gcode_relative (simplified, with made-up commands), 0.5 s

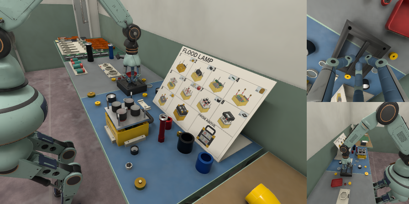R 487 -37 54, 0 1 -100, 100 4 0, 7, tips 0 -15 147, 9 7 145, -5 6 146. Base. Camera 124 -820 459, 46 71 -53, 85 -52 5

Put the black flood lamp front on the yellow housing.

G91 G1 X-2.5 Y-3.2 Z21.7 A0.0 B0.0 C0.0 S0.0
M100 (thumb) 0.0 5.2 -2.6
M100 (index) -4.1 -3.3 -2.6
M100 (middle) 4.3 -5.1 -4.2
